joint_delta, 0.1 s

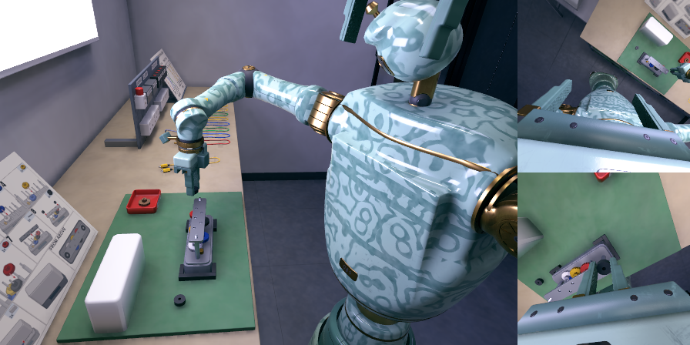R joints 117 76 -114 118 -120 100 -130, 403 -377 150, 1 -1 -100, -65 -76 0, 23. L joints 170 22 -102 82 -91 144 -173, 299 107 594, 17 0 -99, 0 -100 0, 110. Torso joints 329. Base. Camera 594 389 631, -40 -78 -48, -90 44 4

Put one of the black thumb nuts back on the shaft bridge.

R494487500507504489424490 B500500500
